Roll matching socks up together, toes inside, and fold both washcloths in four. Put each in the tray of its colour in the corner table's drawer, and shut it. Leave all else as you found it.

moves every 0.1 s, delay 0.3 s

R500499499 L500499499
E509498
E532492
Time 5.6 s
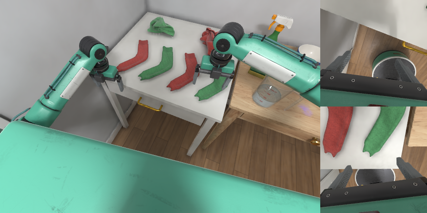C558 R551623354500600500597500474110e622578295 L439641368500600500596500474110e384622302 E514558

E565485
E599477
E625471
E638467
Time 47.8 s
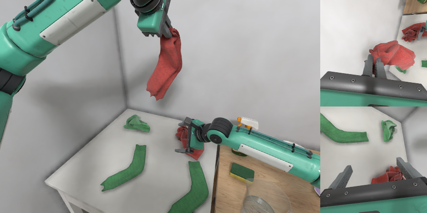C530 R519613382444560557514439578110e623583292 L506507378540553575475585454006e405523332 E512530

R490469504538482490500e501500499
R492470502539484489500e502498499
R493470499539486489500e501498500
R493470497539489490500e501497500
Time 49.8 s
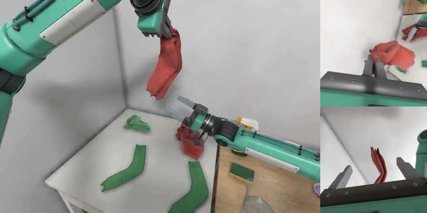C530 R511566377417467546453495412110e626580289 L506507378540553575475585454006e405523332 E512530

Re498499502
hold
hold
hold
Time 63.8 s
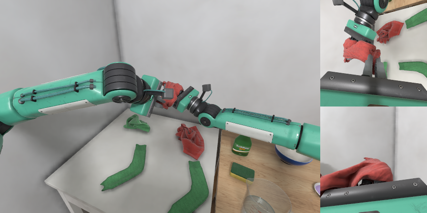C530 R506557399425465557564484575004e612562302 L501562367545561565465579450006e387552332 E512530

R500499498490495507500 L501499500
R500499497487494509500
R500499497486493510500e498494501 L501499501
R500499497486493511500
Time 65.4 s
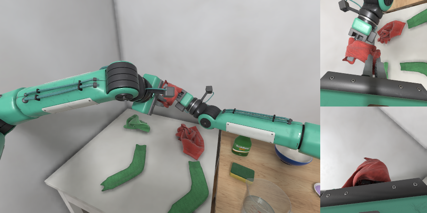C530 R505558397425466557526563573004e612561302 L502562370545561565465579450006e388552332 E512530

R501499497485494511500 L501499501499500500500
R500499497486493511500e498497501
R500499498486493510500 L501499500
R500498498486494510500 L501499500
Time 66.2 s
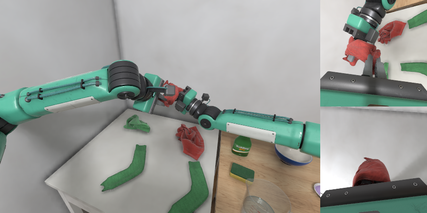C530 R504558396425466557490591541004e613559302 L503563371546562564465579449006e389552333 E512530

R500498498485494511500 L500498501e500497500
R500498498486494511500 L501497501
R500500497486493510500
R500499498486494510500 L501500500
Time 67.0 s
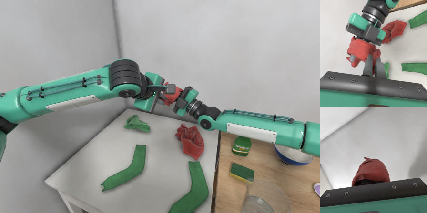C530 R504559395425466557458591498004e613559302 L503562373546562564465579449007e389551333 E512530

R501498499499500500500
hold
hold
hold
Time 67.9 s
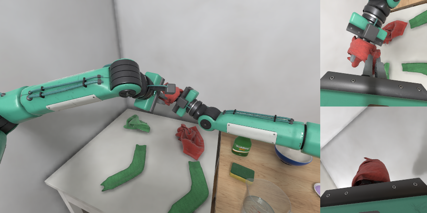C530 R504558395425467557454588491004e613559302 L503562373546561564465579450007e389552333 E512530

R501499498492498505500 L497500503502500499500
R501499499492497505500 L497499504502501499500
R501498499492498505500 L497499504502501499500
R501498499491498505500 L497500504502501499500
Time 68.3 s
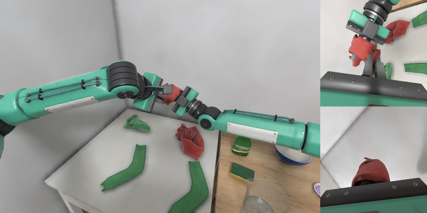C530 R504558395426468558449584481004e613558302 L502562375547559565465580452007e388553332 E512530

R501499499491498505500 L498500503502500499500
R501498499492498505500 L498499503502500498500
R501499499492498505500 L497500504502501498500
R501499499491498505500 L496500504502501499500
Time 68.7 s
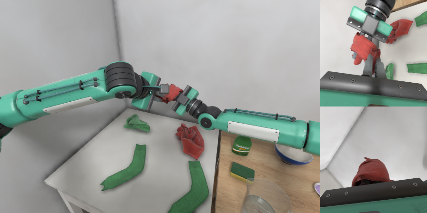C530 R504558395426470560444577469004e614558301 L501562378549557566466582455007e385554331 E512530

R501499498491498505500 L496500504502500499500
R501498498492498505500 L497500503502500499500
R501499499492498505500 L498500503502501499500
R501499499493499505500e500499500 L497499503
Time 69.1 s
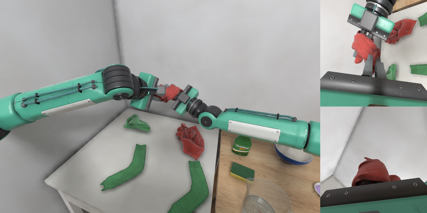C530 R504558396426472561439568459004e614558301 L500562380552553567468585458007e384556330 E512530

R501499499494499504500 L497499503501500499500
R501498498496499502500 L498500501
hold
R502498499500500501500
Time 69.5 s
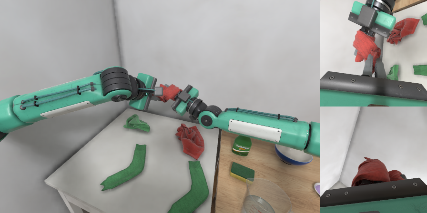C530 R504559396427473563436559450004e615559301 L499563382553551568468586460007e382557329 E512530

hold
hold
R501497498
hold
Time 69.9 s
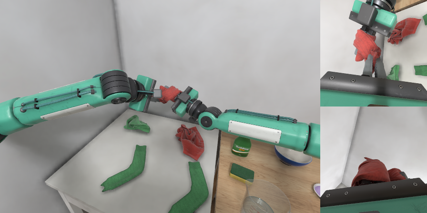C530 R504560396427474563435556448004e615560301 L499564382554550568469587461007e381558329 E512530

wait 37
L501499499500500500500
hold
hold
L499499498
L499499498500499500540
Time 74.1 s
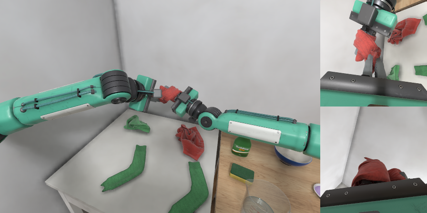C530 R504560396427474563435556448004e615560301 L499564382554550568469587461007e382558329 E512530

L499499499500499500540
L500499499500500500540
L500499499500500500539
hold
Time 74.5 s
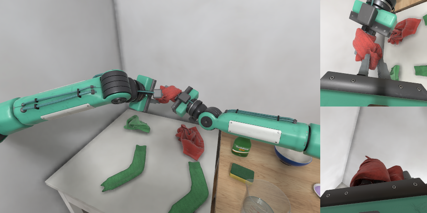C530 R504560396427474563435555448004e615560301 L499564382554550568469587461030e382558329 E512530

L501498498
hold
hold
hold
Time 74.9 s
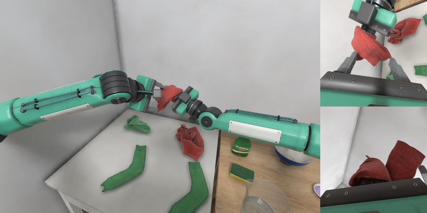C530 R504560396427474563435555448004e615560301 L499564382554550568469587461080e381559328 E512530

hold
hold
hold
hold
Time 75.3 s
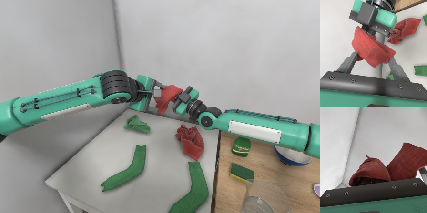C530 R504560396427474563435556448004e615560301 L499564382554550568469587461080e381558329 E512530

L501499499500500501500
hold
hold
hold
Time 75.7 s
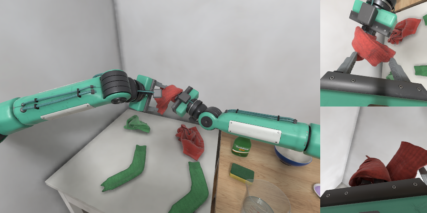C530 R504560396427474563435556448004e615560301 L499564382554550568469587461080e381558329 E512530

hold
R501500499497500501500
R502501501495500503500
R504500503492500505500
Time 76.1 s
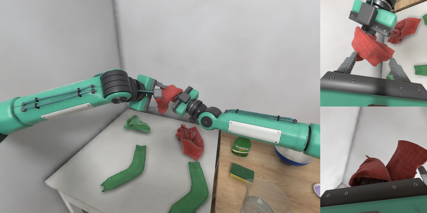C530 R504560396427474563435556448004e615560301 L499564382553550568469587461080e382558329 E512530

R504499504490499506500
R505498504488499507500
R505499503488499507500e501500500
R505499503488499507500e501499500
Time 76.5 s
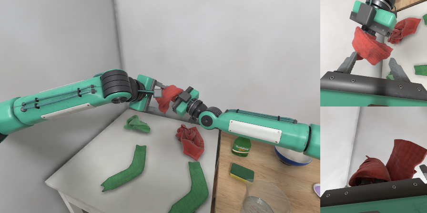C530 R505560397428476565433547443004e615561301 L499564382553550568469587461080e382558329 E512530

R505499504489500507500
R505499504489500507500
R505498503489500507500
R506498503489500507500
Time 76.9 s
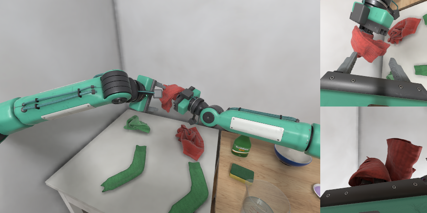C530 R507561399429480568430530435004e615561300 L499564382553550568469587461080e382558329 E512530

R505498503489500507500
R505499504489500508500
R505499504489500508500e499508501
R505499503489500508500e500506501
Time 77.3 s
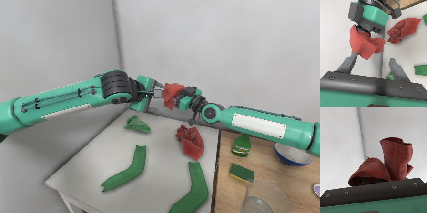C530 R509561402431484571427511432004e616561300 L499564382553550568469587461080e382558329 E512530

R505498503490500507500
R504498502492501506500
R503499501494501504500
R502499500496500502500
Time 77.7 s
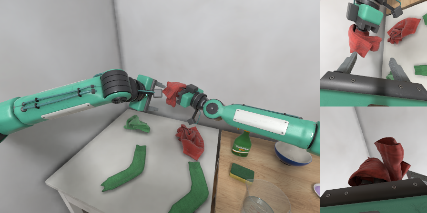C530 R511560404433488573427492432004e616561300 L499564382553550568469586461080e382558329 E512530

hold
hold
hold
hold
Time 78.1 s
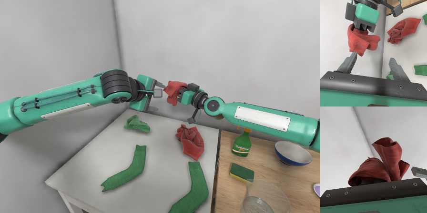C530 R513560405434490574428483433004e616558300 L499564382553550568469587461080e382558329 E512530

hold
hold
hold
hold
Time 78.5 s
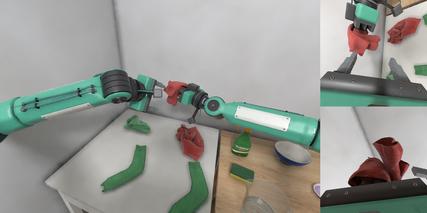C530 R513560405434490574428483433004e616558299 L499564382553550568469587461080e382558329 E512530

hold
hold
hold
hold
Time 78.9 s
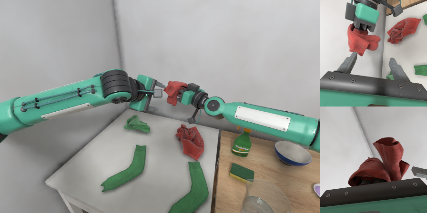C530 R513560405434490574428483433004e616558299 L499564382553550568469587461080e382558329 E512530

hold
hold
hold
hold
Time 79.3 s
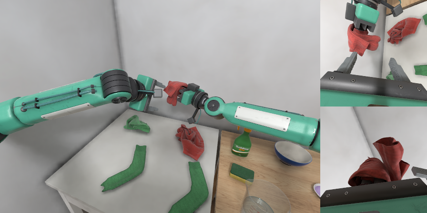C530 R512560405434490574428483433004e616558299 L499564382553550568469587461080e382558329 E512530

hold
hold
hold
hold
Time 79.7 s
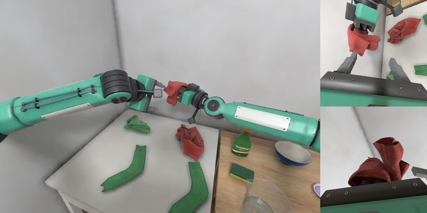C530 R512560405434490574428483433004e616558299 L499564382553550568469587461080e382558329 E512530

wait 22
R500503498 L500500499499500501515
R499508498501500499500 L500502500497501503500
R499514497501500498500 L501503502495501504500
R499519497501500498500 L503505503493501506500
R499525496501500497500 L504506504491502508500
R499529496501500496500 L504507505489503509500
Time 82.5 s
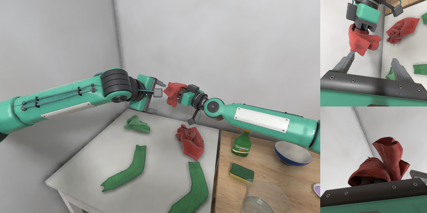C530 R512562405434490574428484433004e616560300 L499564383553552567467585459095e382558329 E512530

R499531496501501496500 L503508505489503509500
R498531496501501496500e498515500 L503509504489503510500
R497530494501500496500e496515501 L504510504488502510500
R497527494501500496500 L504511505488502510500
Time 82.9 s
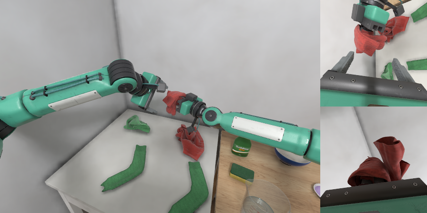C530 R512573404433492574427488433004e616566300 L500567385548566558457575450095e387554332 E512530

R496524493501500496500 L504513505488502511500
R495522493501500497500 L504516504488503511500
R495519493501500497500 L505516504489503511500
R495517492501500497500 L504518504489502511500
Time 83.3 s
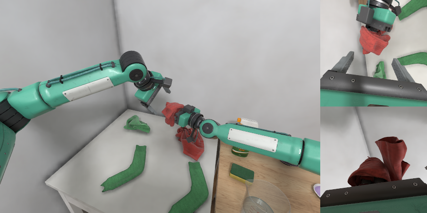C530 R511586402433495574426494433004e615572300 L502572387539581543445558440095e395552336 E512530

R494515491501500498500 L504518504489502512500
R494515491501500498500e496505502 L504518504489502512500
R494516491501500498500 L504517504489502511500
R495514492501500498500 L504517504489502511500e532500507
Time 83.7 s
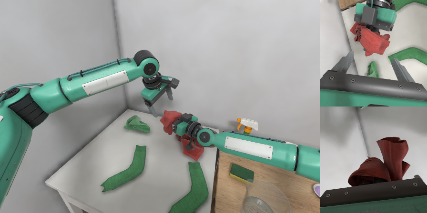C530 R508595400433497574426498433004e614576300 L503580390526593527435537434095e406550340 E512530

R495513493500500498500 L503515503491502510500e530499506
R496510494500500498500 L503512502493501508500e527500505
R497507494501500498500 L502508501494501506500
R498505495 L501505501496501504500
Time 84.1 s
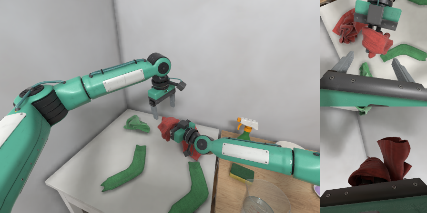C530 R506602397433498574426501433004e613577300 L505588392511599510428514432095e419550343 E512530

hold
R499499499 L500500499500500501500
R499498499
hold
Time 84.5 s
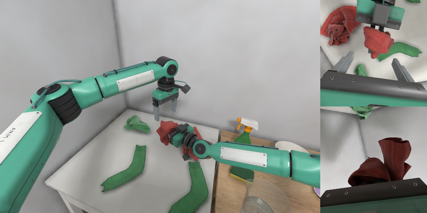C530 R505606395433499574426504433004e612578300 L506592393501600500426501433095e427550344 E512530

hold
hold
hold
L499500499
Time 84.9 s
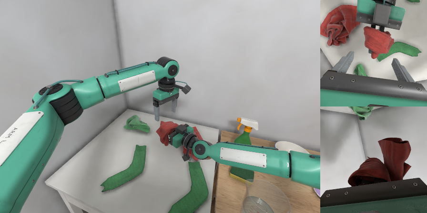C530 R504606395433499574426504433004e612578300 L506592393500600500426500433095e428550345 E512530

hold
hold
hold
hold
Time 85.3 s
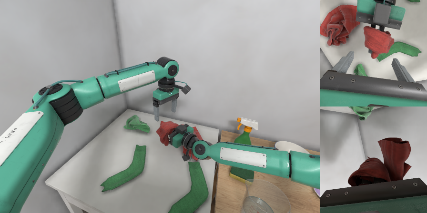C530 R504606395433499574426504433004e612578300 L506593393500600500426500433095e428550344 E512530

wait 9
L500501497
L499502495
L499503494
L499503494
L499503494
L499503495
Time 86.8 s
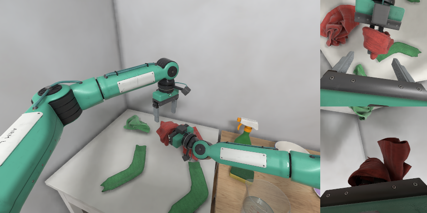C530 R504606395433499574426504433004e612578300 L506594392500600500426500433095e427550344 E512530

L499503495
L499503496
L500504496
L500505497
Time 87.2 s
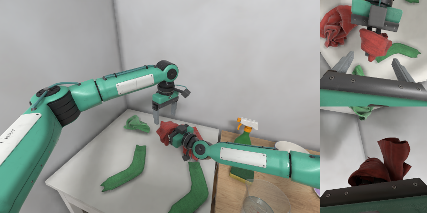C530 R504606395433499574426504433004e612578300 L505595390500600500426500433095e425551344 E512530

L500505497
L500504497
L500504496
L499504497
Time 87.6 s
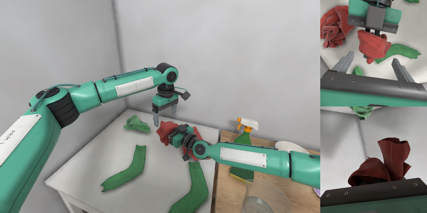C530 R504606395433499574426504433004e612578300 L505597389500600500426500433095e425552344 E512530

L500505498
L500505498
L500505498
L500505499
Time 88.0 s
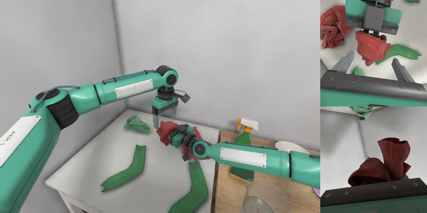C530 R504606395433499574426504433004e612578300 L505600389500600500426500433095e424554344 E512530

L500505499
L500505499
L500505499
L500504499
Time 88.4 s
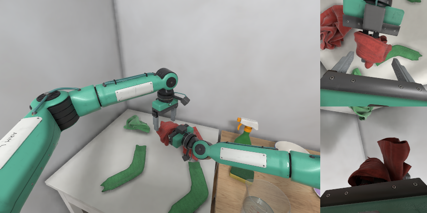C530 R504606395433499574426504433004e612578300 L505602389500600500426500433095e424555345 E512530

L500504499
L500505499
L500505499
L500505499
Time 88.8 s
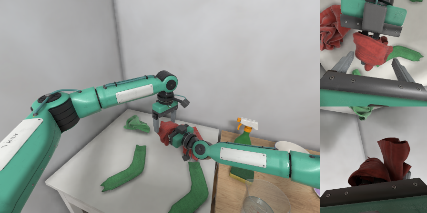C530 R504606395433499574426504433004e612578300 L505605389500600500426500433095e424556345 E512530

L500505499
L500505499e504501501
L500504499e504500501
L501504499
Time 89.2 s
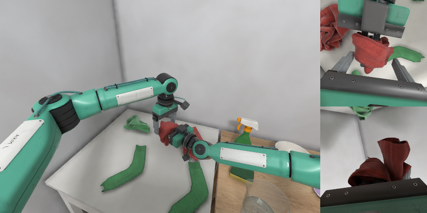C530 R504606395433499574426504433004e612578300 L505607389500600500426500433095e424558345 E512530

L500505499
L500505499
L500505499
L500505499
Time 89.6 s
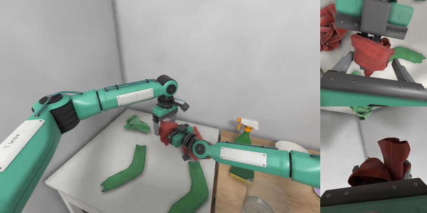C530 R504606395433499574426504433004e612578300 L505609389500600500426500433095e424558345 E512530

L500505499
hold
hold
L500499499
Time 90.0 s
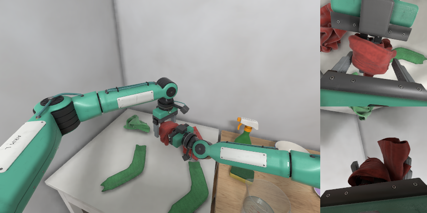C530 R504606395433499574426504433004e612578300 L505612389500600500426500433095e424559345 E512530

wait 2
L501499499500500500497
L502499500500500500496
L503499501
L503499501500500500497
L502499501
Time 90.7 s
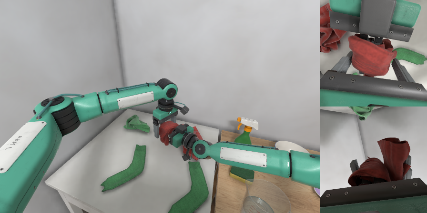C530 R504606395433499574426504433004e612578300 L506613389500600500426500433091e424560345 E512530

L502500501500500500497
L502500501
L502499501500500500497
hold
